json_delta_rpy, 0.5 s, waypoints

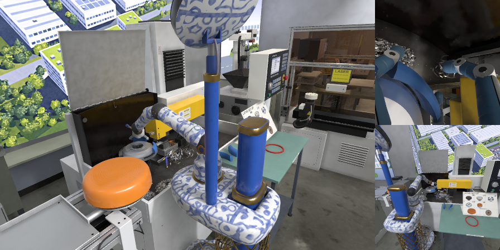R 811 -172 233, 64 -52 -57, -40 -85 33, 79, tips 0 -63 146, 15 8 140, -52 32 145. Base. Camera -492 808 947, 59 -71 -38, -78 -63 -4

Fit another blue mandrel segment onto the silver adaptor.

{"arm": {"position": {"x": 0.4, "y": 0.0, "z": -12.0}, "rotation": {"roll": 1.9, "pitch": -0.8, "yaw": 1.0}, "grip": 0.45, "thumb": {"thumb_x": 1.0, "thumb_y": 28.0, "thumb_z": -1.0}, "index": {"index_x": -0.1, "index_y": 0.0, "index_z": 0.1}, "middle": {"middle_x": 28.7, "middle_y": -34.9, "middle_z": -5.1}}, "base": {"forward": 0.4, "left": 0.1, "turn_left": 0.0}}
